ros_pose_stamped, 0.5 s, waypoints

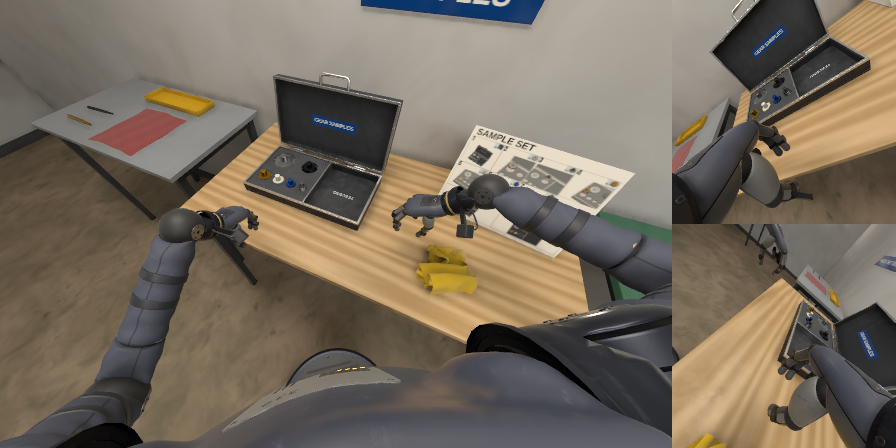R 427 -296 153, 2 3 -100, 63 78 4, 45, tips 15 17 125, 24 76 125, 6 76 125, -10 40 66, -21 39 60. L 517 155 139, 3 -2 -100, -90 44 -4, 44, tips 15 -17 124, 23 -76 125, 6 -76 126, -10 -41 66, -22 -39 60. Base. Head -13 54. Camera 121 -16 682, 57 -13 -81, -22 -98 0
right_pose: {position: {x: 0.4266, y: -0.2960, z: 0.1531}, orientation: {x: 0.333, y: 0.943, z: 0.018, w: 0.006}}
right_gripper: {position: 0.0447}
right_thumb: {thumb_x: 0.0151, thumb_y: 0.0167, thumb_z: 0.1246}
right_index: {index_x: 0.0238, index_y: 0.0764, index_z: 0.1253}
right_middle: {middle_x: 0.0063, middle_y: 0.0764, middle_z: 0.1254}
right_ring: {ring_x: -0.0098, ring_y: 0.0401, ring_z: 0.0661}
right_little: {little_x: -0.0215, little_y: 0.0389, little_z: 0.0600}
left_pose: {position: {x: 0.5173, y: 0.1553, z: 0.1390}, orientation: {x: -0.531, y: 0.847, z: -0.016, w: 0.010}}
left_gripper: {position: 0.0439}
left_thumb: {thumb_x: 0.0149, thumb_y: -0.0174, thumb_z: 0.1239}
left_index: {index_x: 0.0234, index_y: -0.0761, index_z: 0.1253}
left_middle: {middle_x: 0.0060, middle_y: -0.0764, middle_z: 0.1257}
left_ring: {ring_x: -0.0099, ring_y: -0.0408, ring_z: 0.0663}
left_little: {little_x: -0.0217, little_y: -0.0391, little_z: 0.0600}
base: {forward: 0.0000, left: 0.0000, turn_left: 0.000}
head: {pan: -0.219, tilt: 0.950}

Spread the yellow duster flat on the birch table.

right_pose: {position: {x: 0.4261, y: -0.2959, z: 0.1527}, orientation: {x: 0.336, y: 0.942, z: 0.018, w: 0.006}}
right_gripper: {position: 0.0450}
right_thumb: {thumb_x: 0.0152, thumb_y: 0.0162, thumb_z: 0.1245}
right_index: {index_x: 0.0245, index_y: 0.0764, index_z: 0.1252}
right_middle: {middle_x: 0.0062, middle_y: 0.0772, middle_z: 0.1253}
right_ring: {ring_x: -0.0099, ring_y: 0.0400, ring_z: 0.0660}
right_little: {little_x: -0.0213, little_y: 0.0389, little_z: 0.0600}
left_pose: {position: {x: 0.5171, y: 0.1556, z: 0.1391}, orientation: {x: -0.531, y: 0.847, z: -0.016, w: 0.010}}
left_gripper: {position: 0.0440}
left_thumb: {thumb_x: 0.0148, thumb_y: -0.0174, thumb_z: 0.1239}
left_index: {index_x: 0.0234, index_y: -0.0757, index_z: 0.1259}
left_middle: {middle_x: 0.0059, middle_y: -0.0771, middle_z: 0.1256}
left_ring: {ring_x: -0.0099, ring_y: -0.0408, ring_z: 0.0659}
left_little: {little_x: -0.0215, little_y: -0.0391, little_z: 0.0600}
base: {forward: 0.0001, left: 0.0000, turn_left: -0.306}
